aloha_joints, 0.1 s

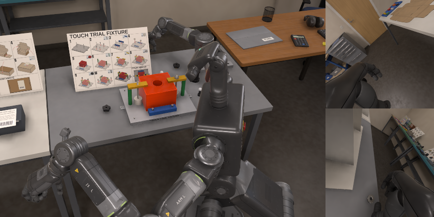R joints 106 74 -101 41 118 -58 -40, 514 -698 44, 0 0 -100, 100 1 0, 22, tips 16 21 106, 17 72 107, 6 43 73, -10 41 65, -21 39 59. L joints 105 70 -66 97 66 -95 47, 523 449 213, 0 0 -100, -89 -45 0, 61, tips 15 -9 125, 24 -85 125, 6 -84 126, -10 -41 66, -22 -40 59. Torso joints 187. Base. Camera 74 919 1084, 15 -73 -67, -97 -23 4
[1.831, 1.223, -1.153, 1.692, 1.154, -1.664, 0.812, 0.63, 0.015, -0.009, 0.125, 0.024, -0.085, 0.125, 0.006, -0.084, 0.126, -0.010, -0.041, 0.066, -0.022, -0.040, 0.059, 1.844, 1.288, -1.769, 0.719, 2.058, -1.011, -0.704, 0.23, 0.016, 0.021, 0.106, 0.017, 0.072, 0.107, 0.006, 0.043, 0.073, -0.010, 0.041, 0.065, -0.021, 0.039, 0.059, 0.187, 0.000, 0.000, 0.000]

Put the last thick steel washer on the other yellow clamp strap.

[1.831, 1.224, -1.153, 1.693, 1.155, -1.664, 0.813, 0.63, 0.015, -0.008, 0.125, 0.024, -0.085, 0.125, 0.006, -0.084, 0.126, -0.010, -0.041, 0.066, -0.022, -0.040, 0.059, 1.794, 1.289, -1.759, 0.720, 2.090, -0.978, -0.725, 0.22, 0.017, 0.021, 0.107, 0.017, 0.073, 0.108, 0.006, 0.043, 0.074, -0.010, 0.041, 0.066, -0.021, 0.039, 0.060, 0.187, 0.000, 0.000, 0.000]
